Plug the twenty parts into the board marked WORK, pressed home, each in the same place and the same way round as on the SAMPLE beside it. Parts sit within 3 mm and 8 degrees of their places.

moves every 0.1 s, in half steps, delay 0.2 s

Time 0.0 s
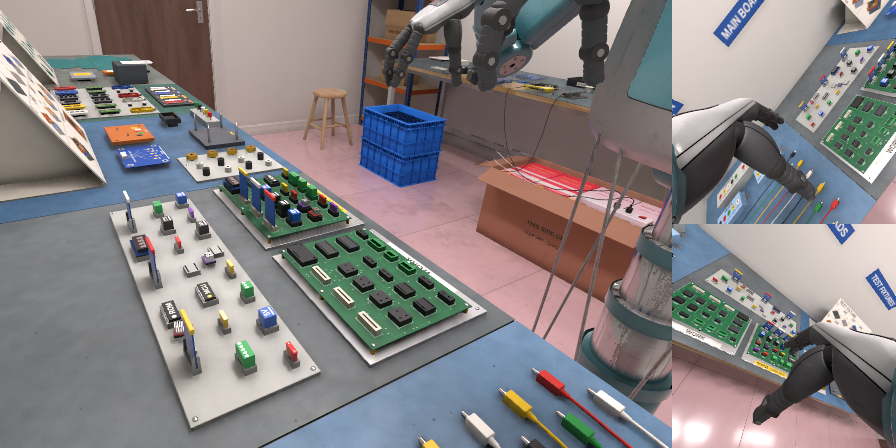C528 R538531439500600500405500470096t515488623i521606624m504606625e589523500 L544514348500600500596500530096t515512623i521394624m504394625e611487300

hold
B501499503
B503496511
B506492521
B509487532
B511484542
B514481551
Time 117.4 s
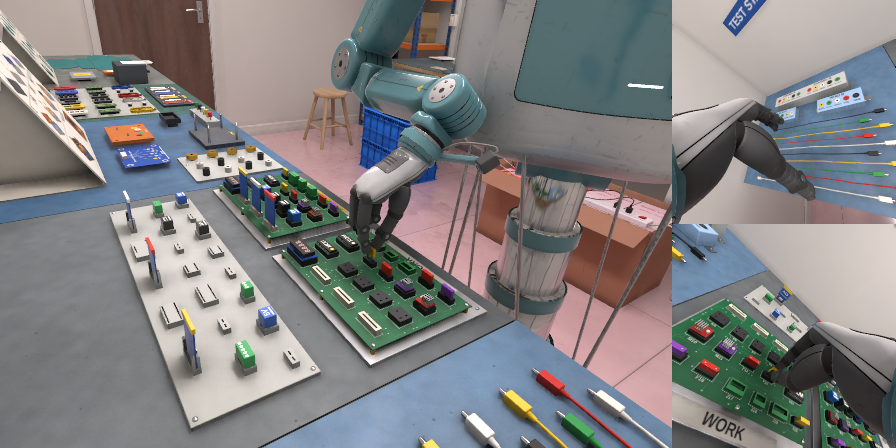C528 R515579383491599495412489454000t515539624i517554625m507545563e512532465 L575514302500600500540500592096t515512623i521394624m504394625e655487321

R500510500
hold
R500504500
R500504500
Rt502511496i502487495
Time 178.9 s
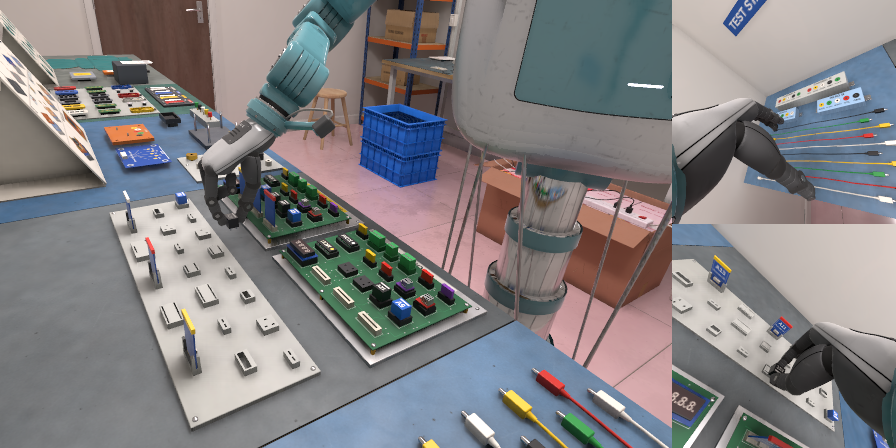C528 R467574390496600498414496449002t515535624i516560625m507544563e493513477 L575514302500600500540500592096t515512623i521394624m504394625e655487321

R594498457e541552458
R594504457
R592510457
R590516459
R589522460
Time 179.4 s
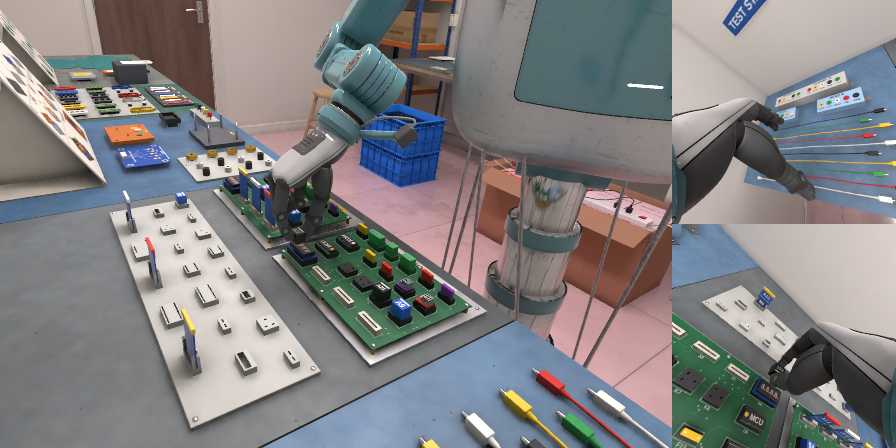C528 R492573379496600498414496450002t515535624i516560625m507544563e504527467 L575514302500600500540500592096t515512623i521394624m504394625e655487321

R577524466
R559524474499498502500e535518472
R536516483
R516508493
hold
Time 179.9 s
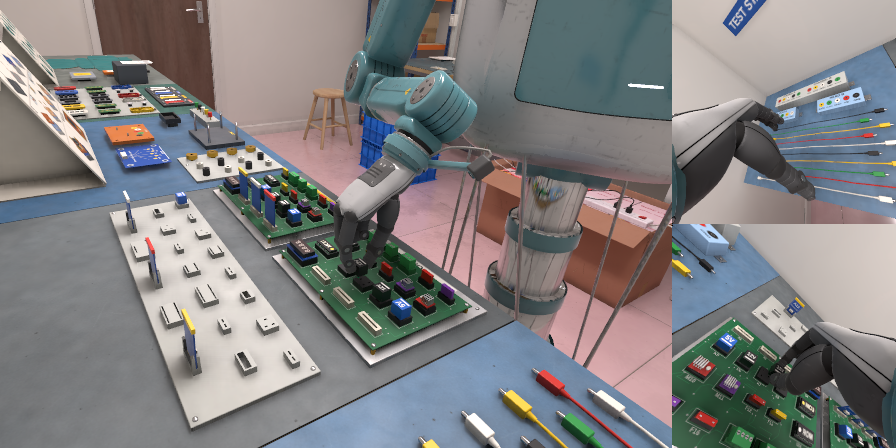C528 R512579370495600498414495449002t515535624i516560625m507544563e517536456 L575514301500600500540500592096t515512623i521394624m504394625e655487321

hold
hold
R497502500
R497506500500502500500
R500508500
R500506500
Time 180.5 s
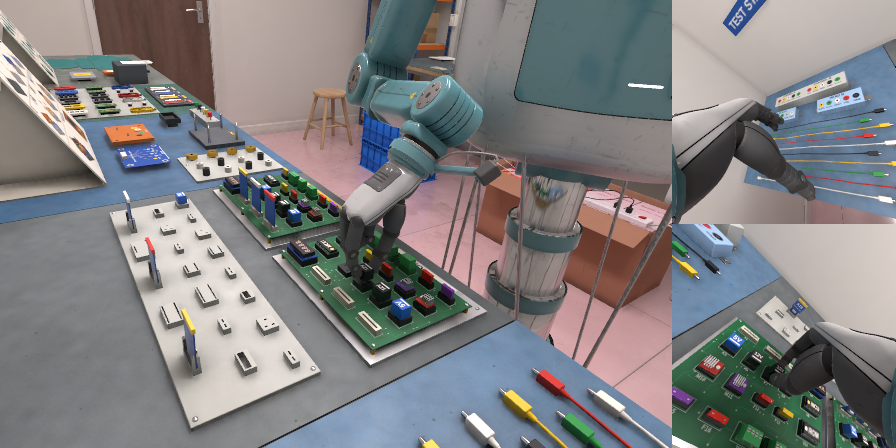C528 R513580370496600498414495449002t515535624i516560625m507544563e519537455 L575514302500600500540500592096t515512623i521394624m504394625e655487321

R500504500
hold
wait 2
Rt503519493i503482493m500501501
Rt504529487i505472487
R500504500t504531486i505471486
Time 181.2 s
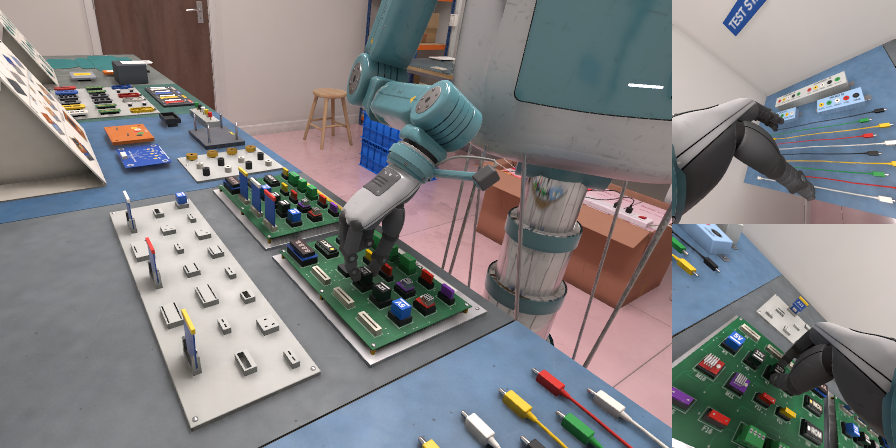C528 R513581370496600498414495450002t515535624i516560625m507544563e519537455 L575514302500600500540500592096t515512623i521394624m504394625e655487321

R500510500t504530486m500501500
R502512501m500500499
R503516503
R503520503
R503524505
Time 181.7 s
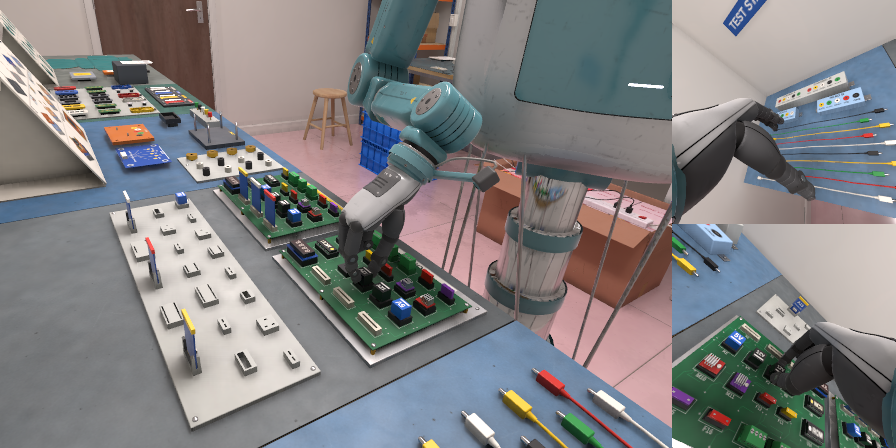C528 R513581370495600497414494450001t515536624i517559625m507545563e519537455 L575513302500600500540500592096t515512623i521394624m504394625e655487321

R503528505
R503532505
hold
hold
R502522504
